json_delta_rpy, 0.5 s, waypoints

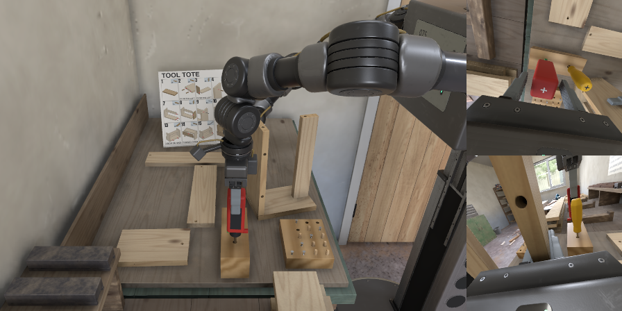R 540 -41 176, -22 98 0, 98 22 0, 18. L 615 177 224, 0 0 -100, -8 -100 0, 64. Base. Camera 663 853 741, -5 -86 -51, -100 6 1

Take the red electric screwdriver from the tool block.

{"right": {"position": {"x": -0.1, "y": 0.1, "z": 0.2}, "rotation": {"roll": -0.1, "pitch": 0.1, "yaw": 0.0}, "grip": 0.00}, "left": {"position": {"x": -0.8, "y": 0.5, "z": -51.9}}}
